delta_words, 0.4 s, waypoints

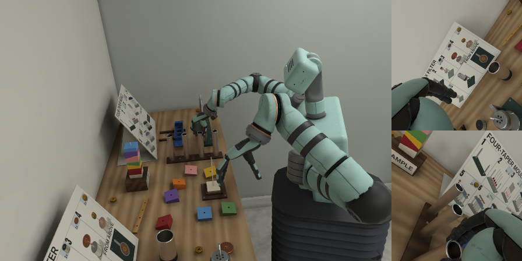R -47 734 1337, 0 100 0, -94 0 33, 20, tips 13 21 104, 20 53 105, 6 54 105. L 68 525 696, 3 98 -21, 100 -1 10, 81, tips 13 10 103, 18 -89 104, 3 -90 105. Base. Camera 1748, -4 47 88, 100 9 0

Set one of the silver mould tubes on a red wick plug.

R up 6 close 14t502517495i498491497m500493497 L right 0 B500500500
